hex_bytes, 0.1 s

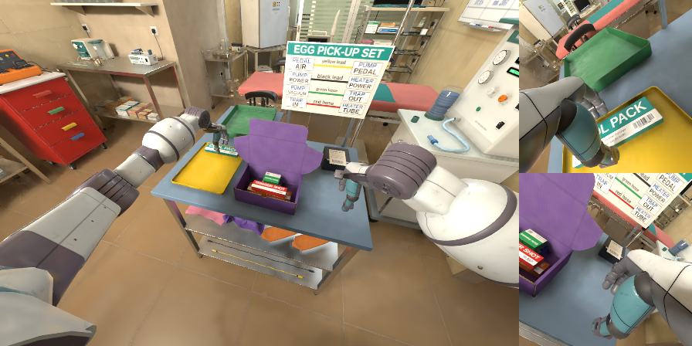R 277 457 365, 0 100 0, 28 0 96, 60, tips 22 18 153, 30 98 155, 6 98 155. L -212 590 826, 0 100 -1, -29 -1 -96, 67, tips 22 -15 153, 30 -102 155, 6 -104 155. Base. Head 16 44. Camera 635, 0 70 72, 100 0 0

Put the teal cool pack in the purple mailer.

8008008008008008007DA80080080080080080080080080080181482C8008008006AD800800800800800800800800800800800800800800
